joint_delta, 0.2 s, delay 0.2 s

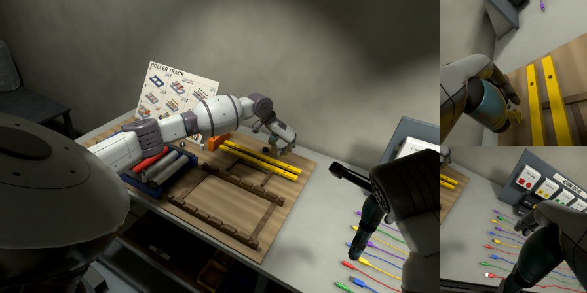R joints 105 59 -45 126 -111 102 -126, 635 -258 319, 0 0 -100, 100 0 0, 119, tips 21 -14 152, 30 130 154, 6 130 155. L joints 104 29 -64 55 80 -59 -41, 1017 201 78, 20 14 -97, -57 82 0, 8, tips 21 -43 152, 30 -72 154, 6 -73 154. Torso joints 413. Base. Camera 128 -288 795, 59 55 -59, 72 -70 6

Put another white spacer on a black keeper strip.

R500500500500500501500500t500500500 L480622484709371489801492t502484495i499510497m501505498 B500500500
